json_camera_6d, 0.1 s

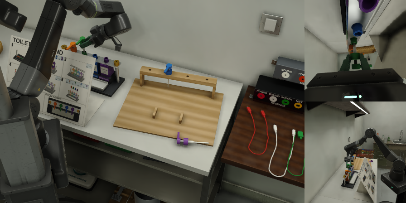R -315 -268 1868, -81 29 51, -22 65 -72, 29. Base. Camera 2095, 1 -74 -67
{"arm": {"position": [-0.315, -0.268, 1.868], "rotation": [0.543, 0.698, 0.467, -0.220, 0.654, -0.724], "gripper": 0.029}, "base": [0.000, 0.000, 0.000]}

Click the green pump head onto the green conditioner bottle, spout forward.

{"arm": {"position": [-0.314, -0.251, 1.882], "rotation": [0.543, 0.698, 0.466, -0.220, 0.654, -0.724], "gripper": 0.027}, "base": [0.000, 0.000, 0.000]}
